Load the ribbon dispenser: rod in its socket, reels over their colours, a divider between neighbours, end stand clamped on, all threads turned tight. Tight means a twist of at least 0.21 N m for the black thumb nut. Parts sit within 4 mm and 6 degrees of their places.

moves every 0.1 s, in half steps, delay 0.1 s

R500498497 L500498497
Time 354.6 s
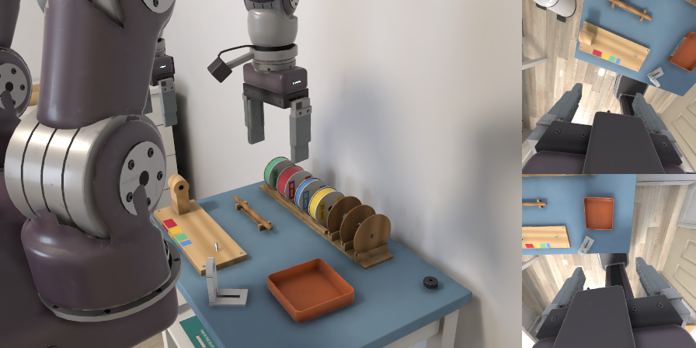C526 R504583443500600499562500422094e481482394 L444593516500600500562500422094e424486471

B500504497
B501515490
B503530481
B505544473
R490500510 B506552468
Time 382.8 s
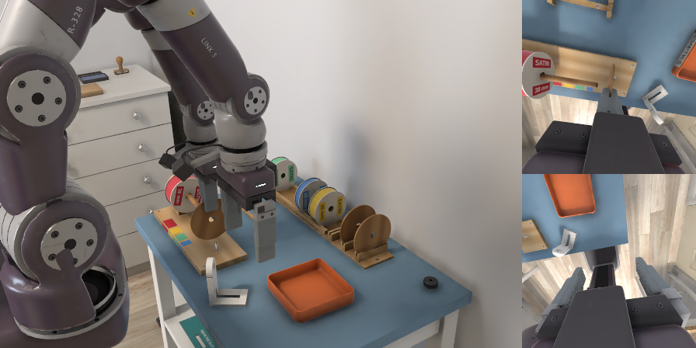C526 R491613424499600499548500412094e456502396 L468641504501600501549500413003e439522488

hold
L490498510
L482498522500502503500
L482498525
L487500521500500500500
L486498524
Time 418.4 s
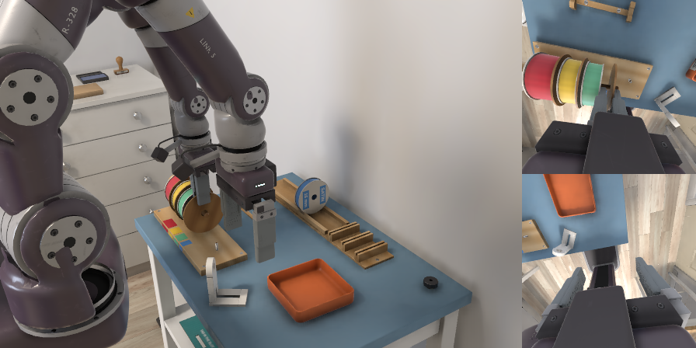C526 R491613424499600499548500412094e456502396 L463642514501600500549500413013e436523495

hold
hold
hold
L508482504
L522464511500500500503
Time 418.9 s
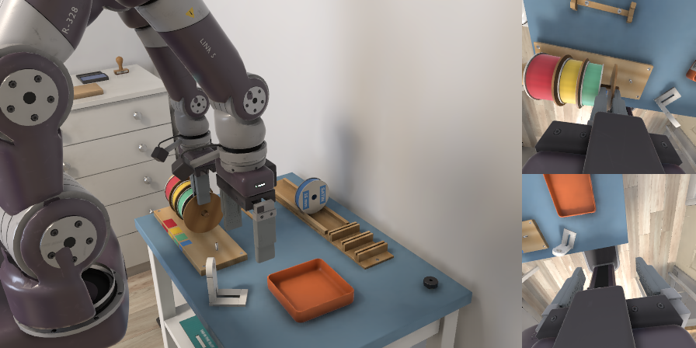C526 R491613424499600499548500412094e456502396 L463642514501600501549500413013e436523495

L543452521502500499500
L563450529502500496509
L582472536504500492500
L598498541507502486515
L604514541509500485500
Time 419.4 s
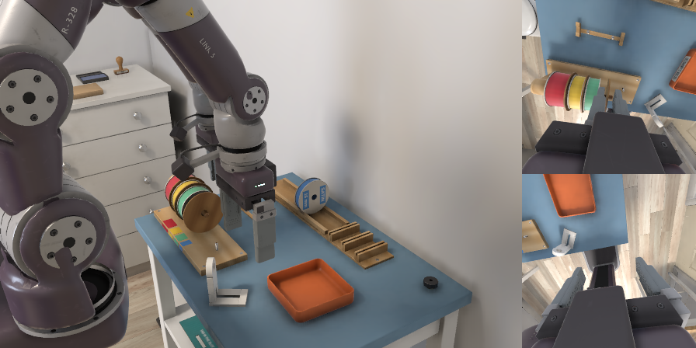C526 R491613424500600499548500412094e456502396 L476632520504600502549500413022e437521494

L605514543510500484507
L605514543509500482500
L605512543510500481506
L604512544510500481500
L598512541510500484503
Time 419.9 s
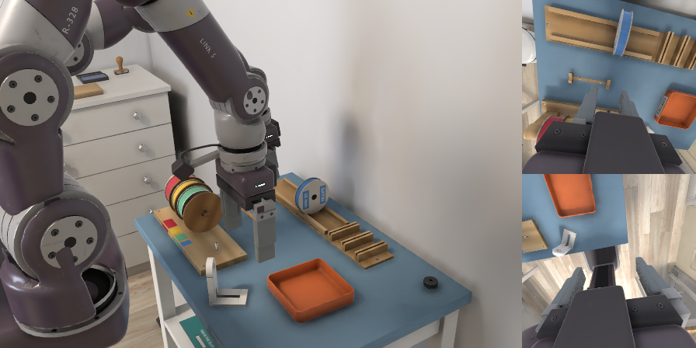C526 R491613424500600499548500412094e456502395 L503636532516598509549500413041e449534498

L584512532507500486500
L562508524507500489500
L534504513
L512498505503500495500
hold
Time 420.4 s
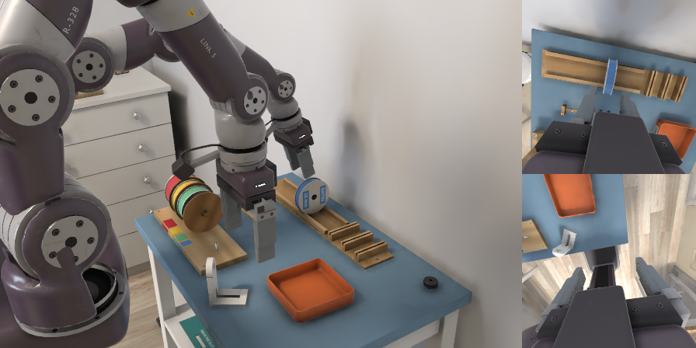C526 R491613424500600499548500412094e456502395 L522639539525596515549501413044e456547501

hold
hold
hold
hold
hold
L501512502
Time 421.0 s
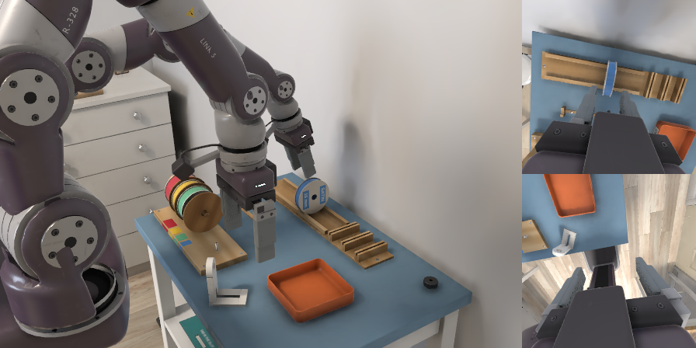C526 R491613424499600499548500412094e456502395 L522638540526595515549501413044e456547501

L505526503500502500497
L508538504
L509540505
L508536504
L505528503
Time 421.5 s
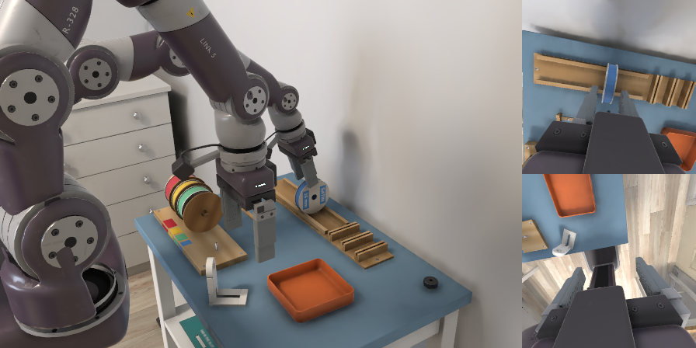C526 R491613424499600499548500412094e456502395 L524648541526595515548500412041e458556502

L504514502
L500504500
hold
L497498497500500500460
L499498498
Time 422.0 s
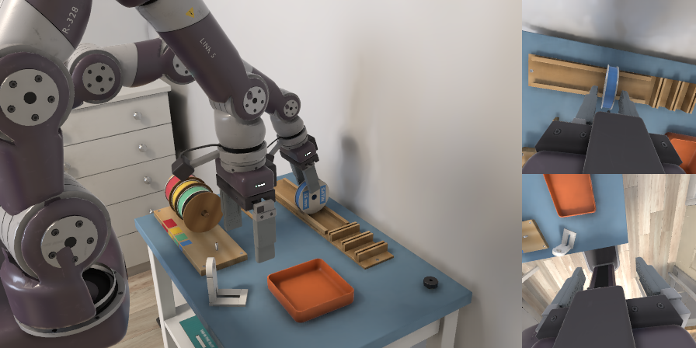C526 R491613424499600499548500412094e456502395 L525650541526595515548500412041e459558503

hold
hold
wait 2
L495482497
L485464491
L463450481497500505500
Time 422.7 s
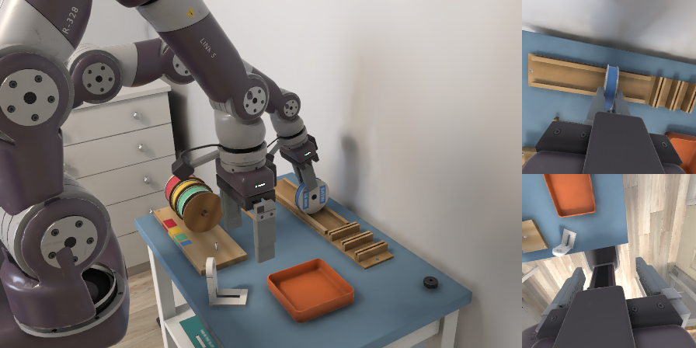C526 R491613424499600499548500412094e456502395 L525648541526595515548500412019e458554502

L440448469493500511500
L422458456490500516500
L410472445490500519500
L409486437491500518500
L410496435493500514500
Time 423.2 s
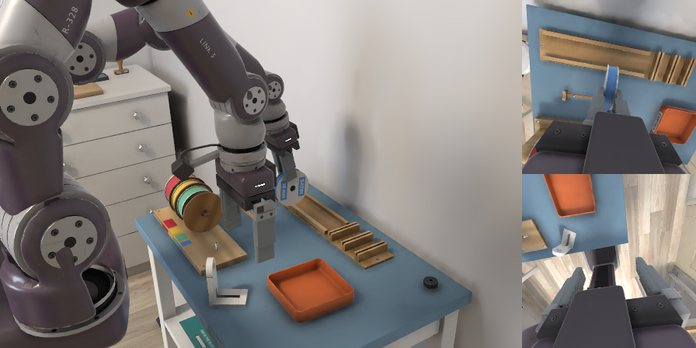C526 R491613424499600499548500412094e456502395 L510639532518598510548500412019e452540499

L413500432495500509500
L414502434495500509500
L413504432493500511500
L412506435493500511500
L415508438493500511500
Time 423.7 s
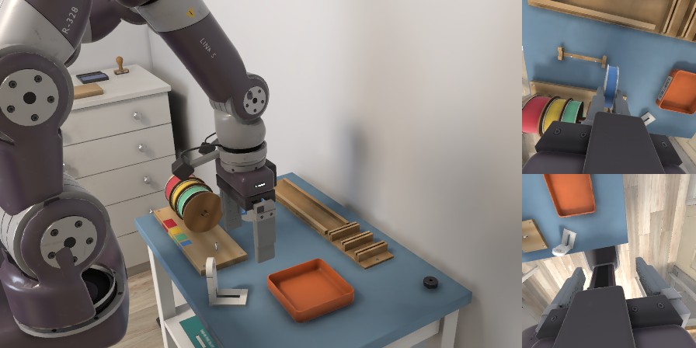C526 R491613424499600499548500412094e456502396 L488639515509599505548500412019e444527492

L419508443493500511500
L433506454495500509500
L452504467496500508500
L475502482
hold
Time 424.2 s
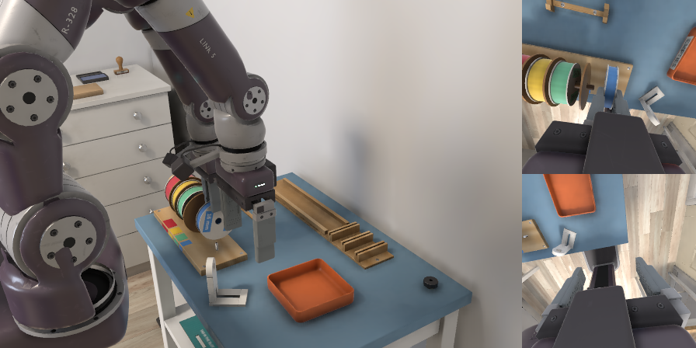C526 R491613424499600499548500412094e456502396 L470641503502600501548500412019e439522487

hold
hold
hold
hold
hold
L492500512
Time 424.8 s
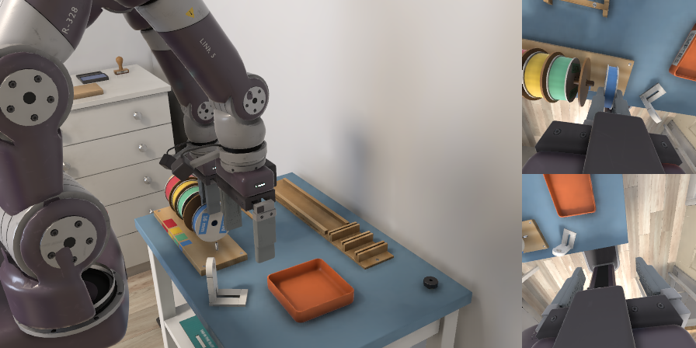C526 R491613424499600499548500412094e456502396 L469641502501600501548500412019e439522487

L486500524
L485500526
L487498521
L488498517
L488498517
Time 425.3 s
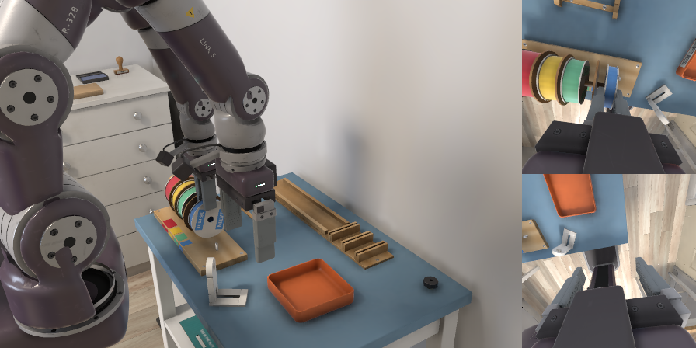C526 R491613424499600499548500412094e456502396 L466641507501600500548500412019e438522490

L488498517
L488498517500500500510
L493498511500500500504
hold
hold
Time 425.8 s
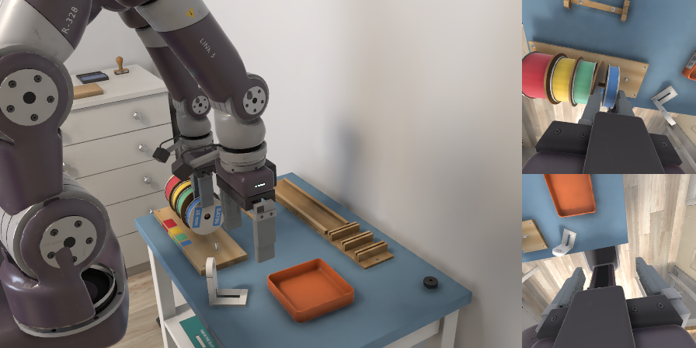C526 R491613424499600499548500412094e456502396 L464641511501600500548500412023e436522493

hold
hold
L497498500
hold
hold
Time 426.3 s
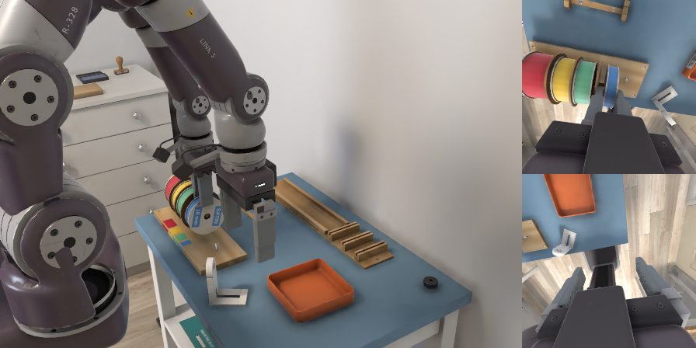C526 R491613424499600499548500412094e456502396 L464641511501600500548500412024e436522493

hold
R498508510500478500495 L497482497
R494516521500456500488 L493464498
R493522529500442500500 L478448505500496500500
R493524532502436499493 L462444516500490500500
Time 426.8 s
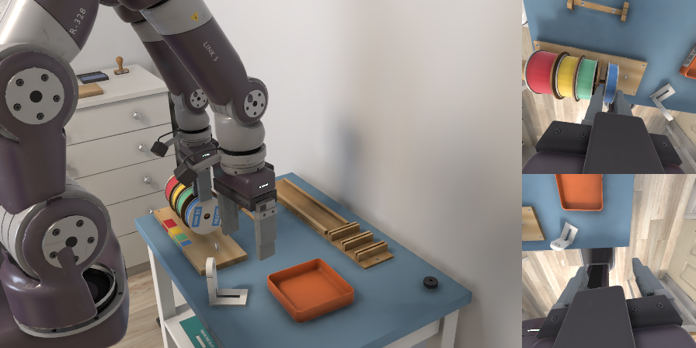C526 R491615426499600499564500423082e457503398 L463637511501600501548500412023e434520492

R491526533500434500500 L441460533498482501500
R491526533500434500495e510510518 L425480547498476501500e458478524
R492526535502434499500e513518531 L415492554500472503500
R492526535502432499500 L414496556501472502500
R491526533500432500500 L415496554501474502500
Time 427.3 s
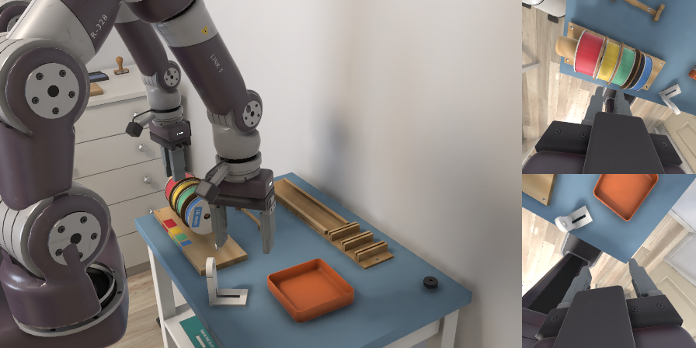C526 R489623437500600499598500479070e462508407 L444629523501600500566499425023e420512496

R493526532500434500500 L419496549501476502500
R493526532502434499500 L435494541501480502500
R493526532503434500500 L452496530501484502500
R491526530501434502500 L473496514
R493526532500434500500
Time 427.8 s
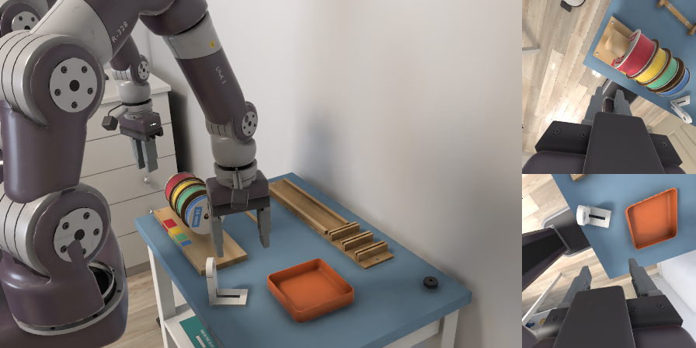C526 R487630444500600499594500533070e464513414 L430629532501600500576499436023e413512500

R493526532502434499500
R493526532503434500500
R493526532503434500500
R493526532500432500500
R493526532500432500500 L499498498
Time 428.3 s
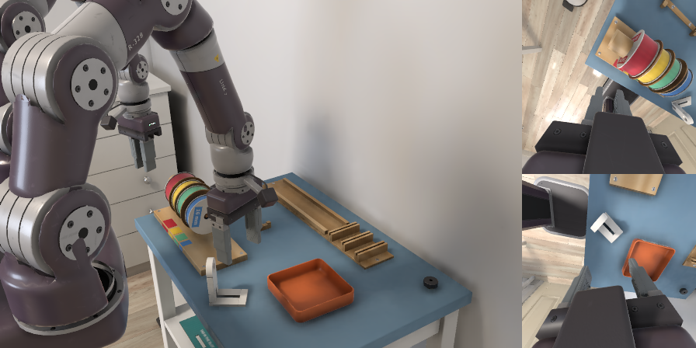C526 R485637453500600499559501581070e466519423 L429629533501600501577500436023e412511500

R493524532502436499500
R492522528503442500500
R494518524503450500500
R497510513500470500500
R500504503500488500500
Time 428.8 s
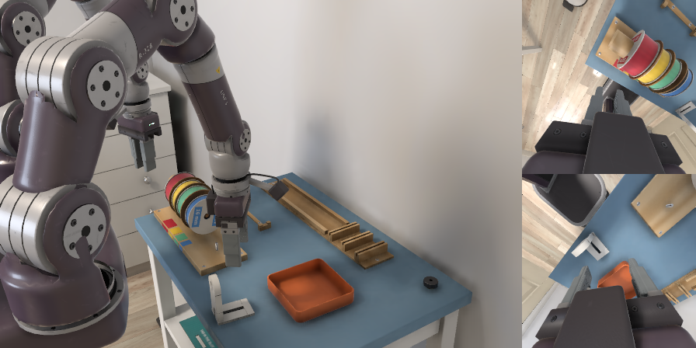C526 R484643461500600499511501599070e466525430 L429629533501600501577500436023e412511501

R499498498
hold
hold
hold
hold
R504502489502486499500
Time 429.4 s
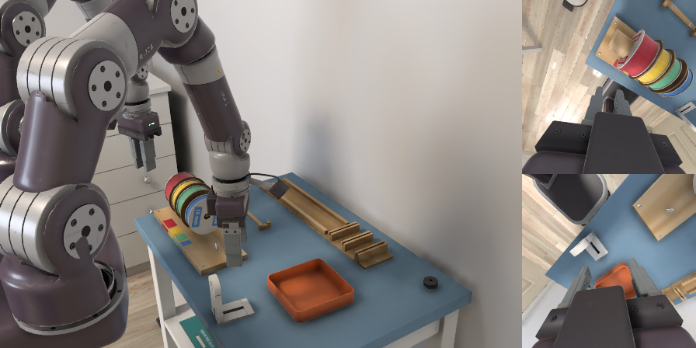C526 R484643462500600499509501600070e466526431 L429629533501600500577500436023e412511501

R506504479502472499500
R506504476500466500500
R506504476500464500500
R508506478500464500500
R506510479500466500500
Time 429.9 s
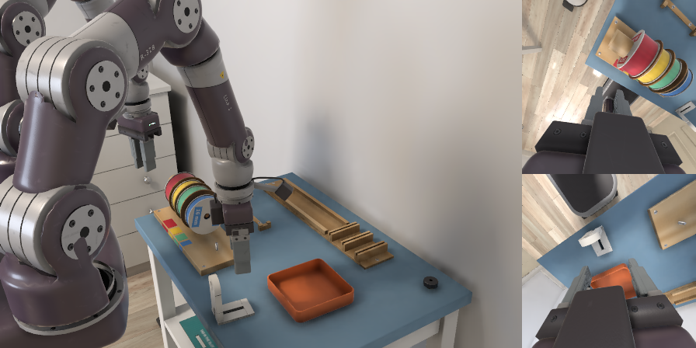C526 R486645457500600500483500598070e467526429 L429629533501600500577500436023e412511501

R503520482500474500500
R503534485500484500495
R500558490
R498580494502498499496
R497582497
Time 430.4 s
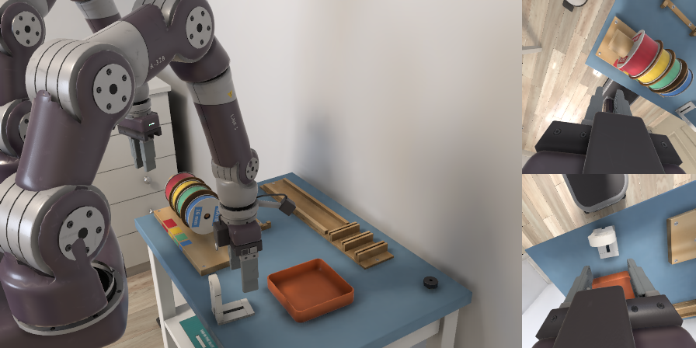C526 R486657454500600500466500594062e472535433 L429629533501600501577500436023e412511501

R497572497
R497554497
R499538498
R499518498
hold
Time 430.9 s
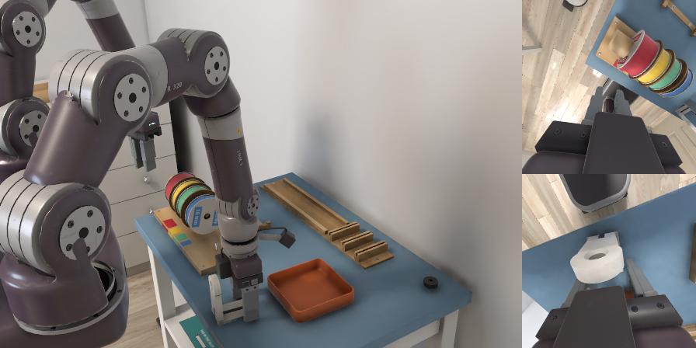C526 R486670454500600500466500594062e475545437 L429629533501600501577500436023e412511500

hold
R500498497500500500460
R500498497500500500460
R500498500500500500460
R499498498500500500490
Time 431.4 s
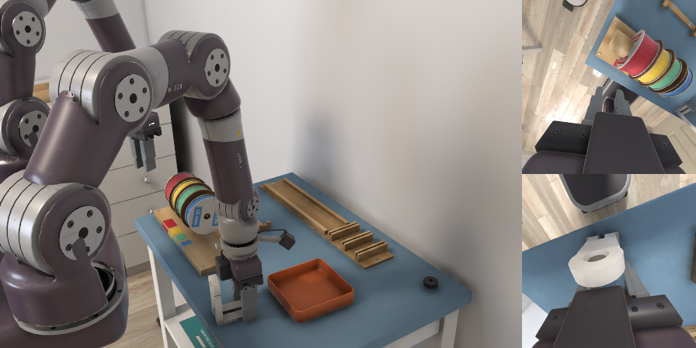C526 R486670454500600500466500594047e475546437 L429629533501600500577500436023e412511501

R499498498500500500490
R500498497500500500490
hold
hold
R499498498
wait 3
R499482498
R499462498500502500500
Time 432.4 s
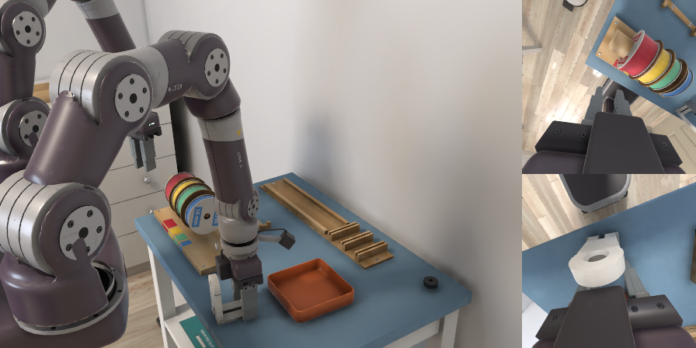C526 R486670454500600500466500594047e475546437 L429629533501600500577500436023e412511501

R499446498500512500500
R495442504500526500500
R490460526500542500500
R484482550498556501500
R480496561500562503500
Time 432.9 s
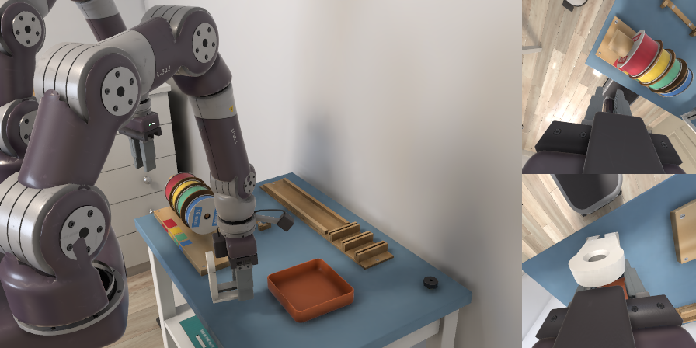C526 R485659456501600500483500599047e471536434 L429628532501600501577500436023e412511501

R478498565501564502500
R478498562503564500500
R478498562502564499500
R478498562503564500500
R480498563503564500500
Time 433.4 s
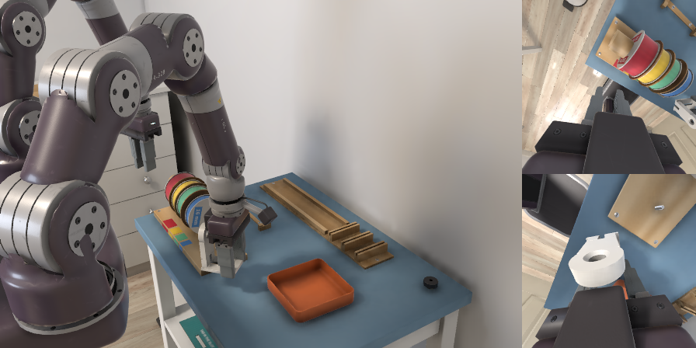C526 R480659473501600499540501592047e465540442 L429629533501600501577500436023e412511500

R480498563501564502500
R478498562501562502500
R484498552503552500500
R487498537503538500500
R491498520501522502500
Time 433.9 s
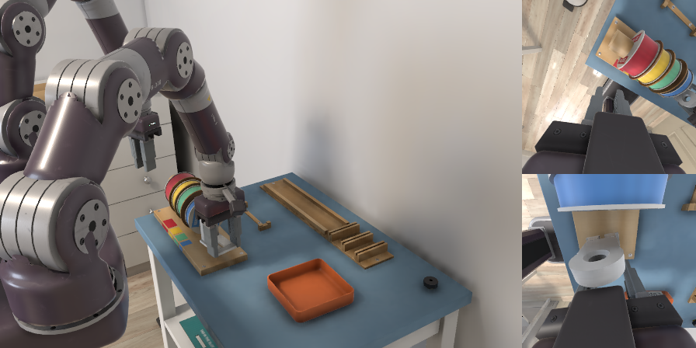C526 R475659490500600499584500555047e460547449 L429629533501600501577500436023e412511500

R495496509500512500500
hold
hold
hold
hold
hold
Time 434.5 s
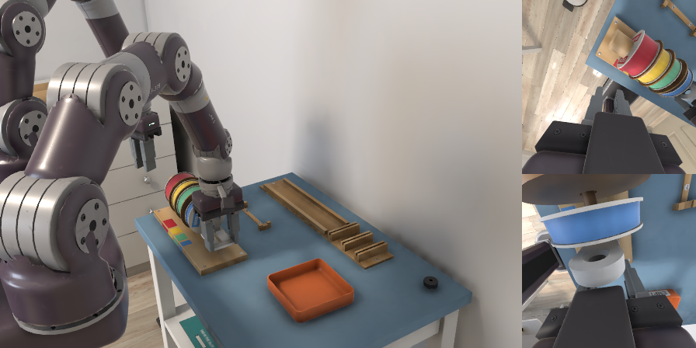C526 R474659492500600499588500548047e460548449 L429629533501600500577500436023e412511500

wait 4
R500506500
R498512501499500498500
R497514500
R497514500499500498500
R497518500
R498522501
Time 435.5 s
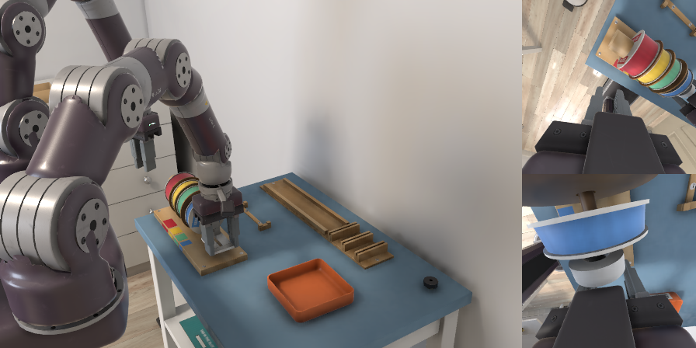C526 R474662493501600498588500548047e460551451 L429629533501600500577500436023e412511500

R498520501
R498514501
hold
R499500498
hold
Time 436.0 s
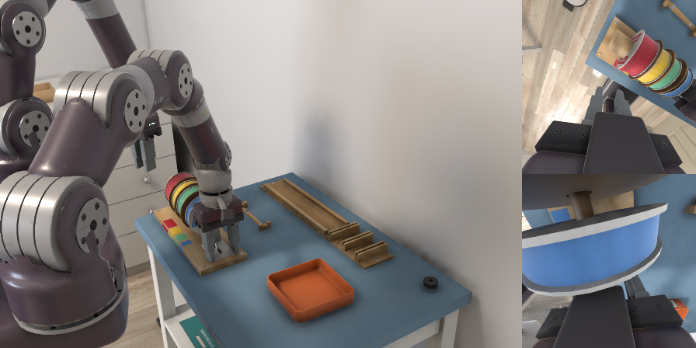C526 R473666493501600498588500548047e460555452 L429629533501600501577500436023e412511500

hold
R495500504
R492500509
R490500513
R491500515
R490500516
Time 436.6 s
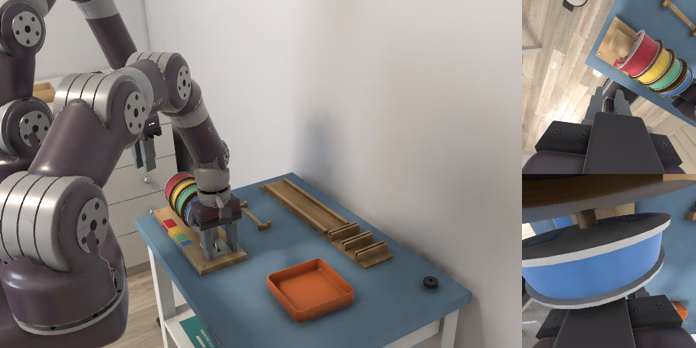C526 R472667496501600498588500548047e459556453 L429629533501600501577500436023e412511500

R490498516501500502500
hold
R498498501503500500500
R499498498
hold
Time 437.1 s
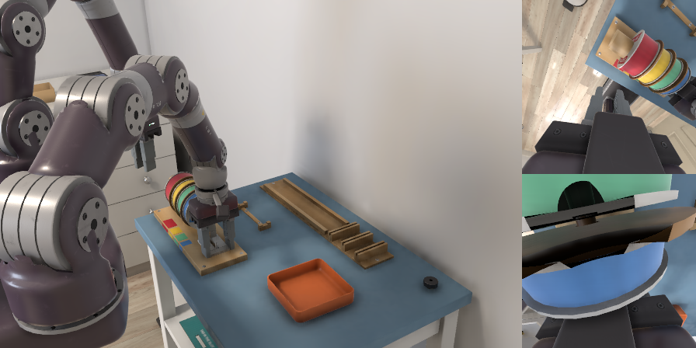C526 R471667498501600499588500548047e458557454 L429629533501600500577500436023e412511500

hold
R499498498500500500511
hold
hold
hold
R502496496
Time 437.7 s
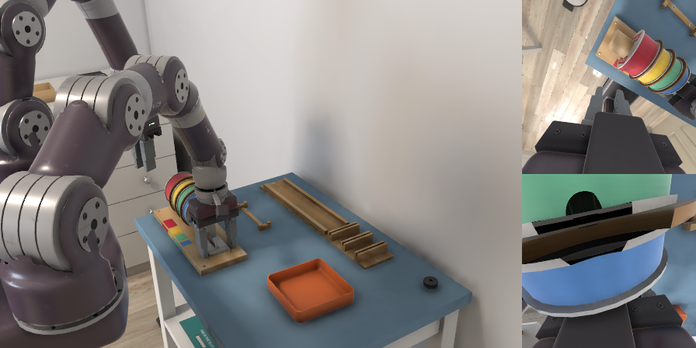C526 R471667498501600499588500548058e458557454 L429629533501600500577500436023e412511500

R504482489
R512466480501502502495
R540460473504514502500
R570466465508526504493
R592480463512536505500
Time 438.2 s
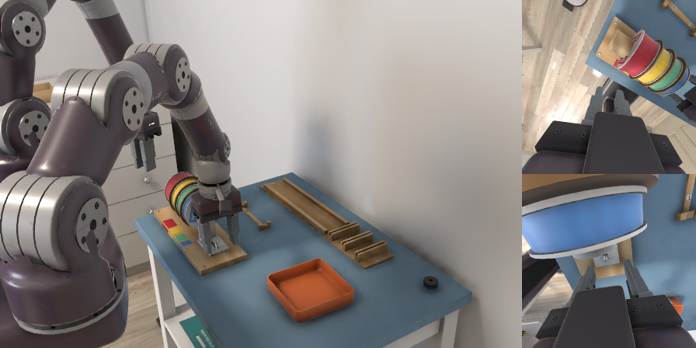C526 R474661495500600500589500545053e460551451 L429629533501600500577500436023e412511500

R603490464514540504500
R606496465515544503500
R606496465517544502500
R608494465516544500500
R610494466516542500500
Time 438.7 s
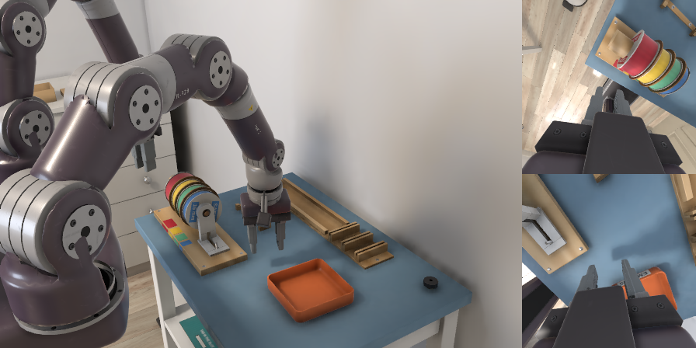C526 R500659487498599514599500510046e477548441 L429629533501600500577500436023e412511500

R608496465516542497500
R610496464516544494500
R610496464516544494500
R611494465516544494500
R611494465515544493500
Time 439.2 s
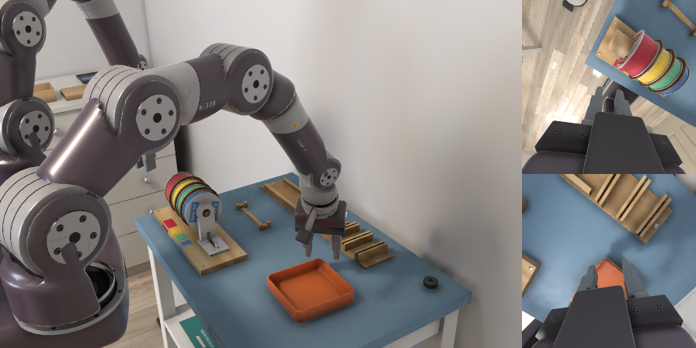C526 R529658478508596527596500471046e490551431 L429629533501600500577500436023e412511500

R610494464514544491500
R611494465512542490500
R613494464514542489500
R610494464513542487500
R603492464511540488500
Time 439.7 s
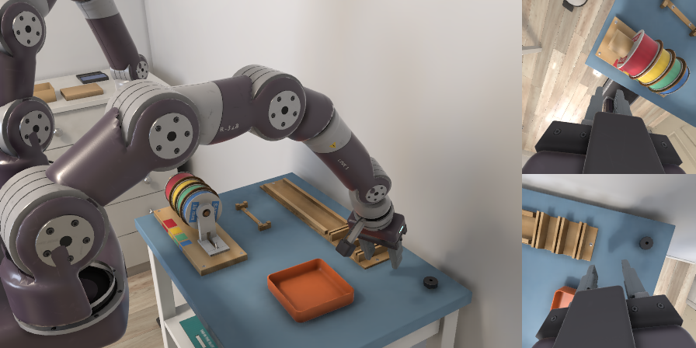C526 R558657470525591532578500437046e501557423 L429629533501600501577500436023e412511500

R584494472510534490500
R559494480506524492500
R529496489503512495500
hold
hold
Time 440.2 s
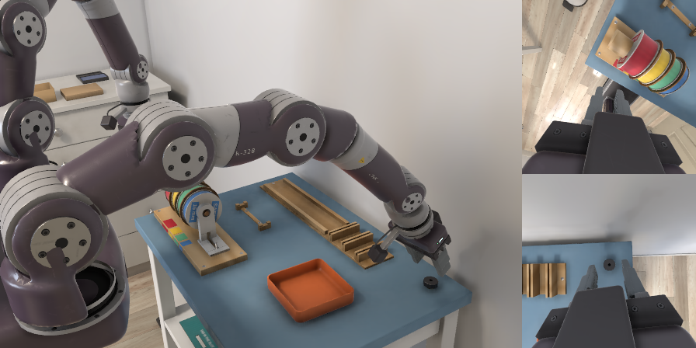C526 R578656463539587530559501419046e506564419 L429628533501600501577500436023e412511500

R498498501
hold
hold
hold
R496514501
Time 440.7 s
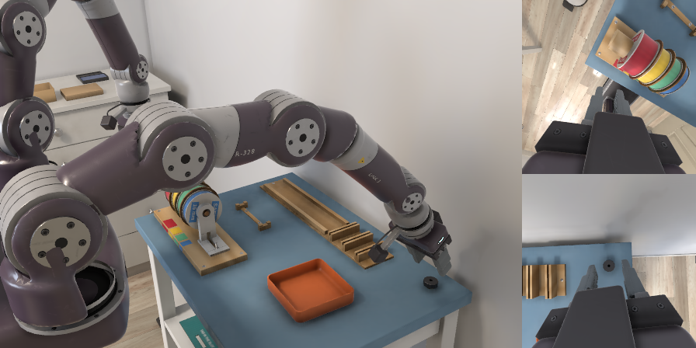C526 R578656463540587530559500420046e506564419 L429629533501600501577500436023e412511500

R494530502500500500497
R498542504
R505540506499502498497
R509536508
R510526510502500499500
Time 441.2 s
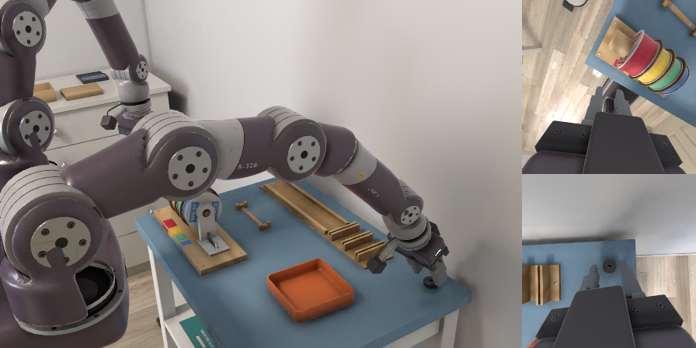C526 R578665465540587529559499419040e506574421 L429628533501600501577500436023e412511500

R505514506
hold
hold
R499498498500500500460
hold
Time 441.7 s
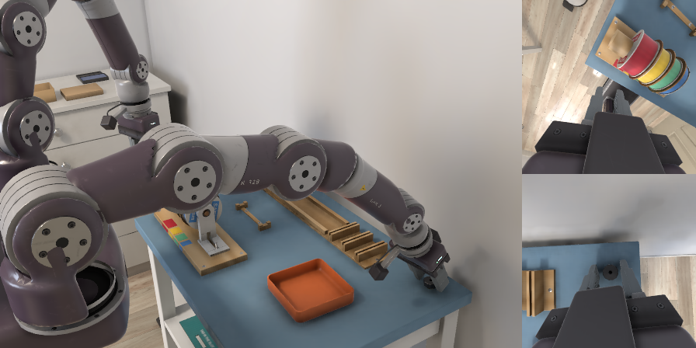C526 R579668466540587529559500419040e506578421 L429628533501600501577500436023e412511500

hold
hold
hold
hold
R496478498
R490460500500498500500
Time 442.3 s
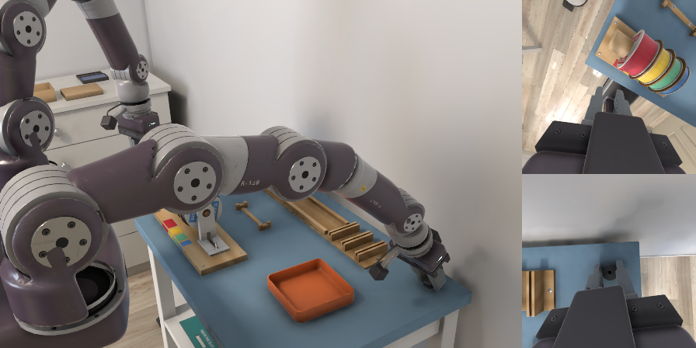C526 R579667466540587529559500419026e506577421 L429629533501600501577500436023e412511500

R471444509500490500500
R446446516500480500500
R421462527500468500500
R402484535498458501500
R391496538498452501500
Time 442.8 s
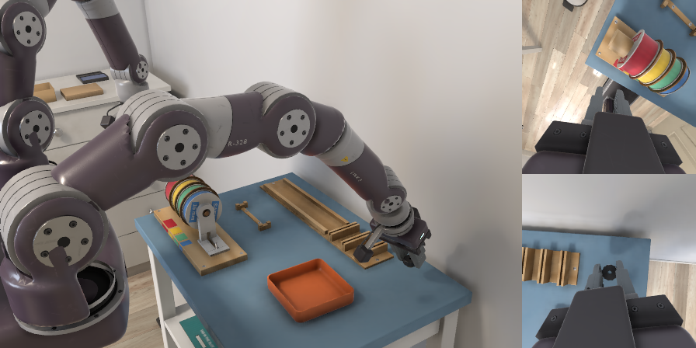C526 R567657470536586535572499430026e503562422 L429629533501600500577500436023e412511500

R391498538500450503500
R388498538500450503500
R390498536501450502500e461490506
R390498536501450502500e464490509
R388498538501450502500
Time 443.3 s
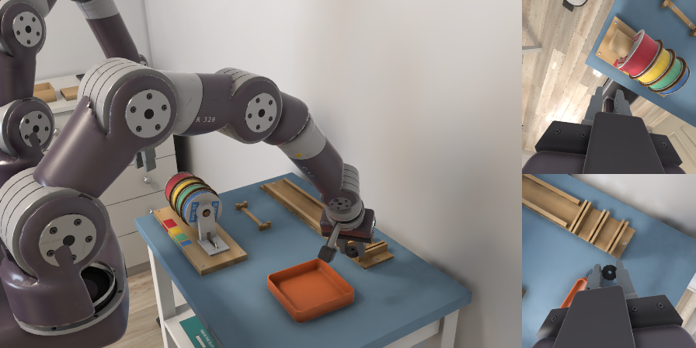C526 R539657480517587546594499467026e492557423 L429629533501600500577500436023e412511500

R387498536500450503500
R389496535500450503500
R390496534500450500500
R389498535500450500500
R387498533501450502500
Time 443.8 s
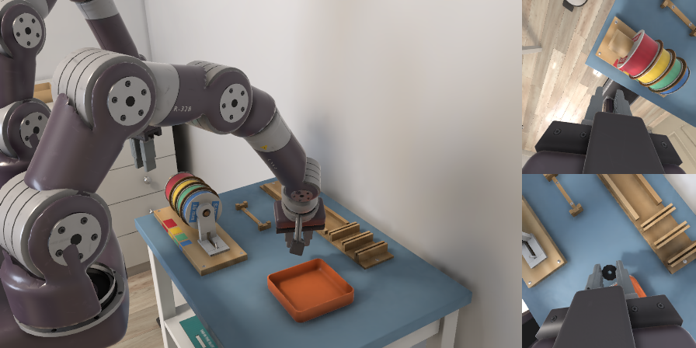C526 R511656490496587549600499510026e482555426 L429629533501600500577500436023e412512500

R389496532500450503500
R391496531501450502500
R391498531501450502500
R391496531501450502500
R396496529498452501500
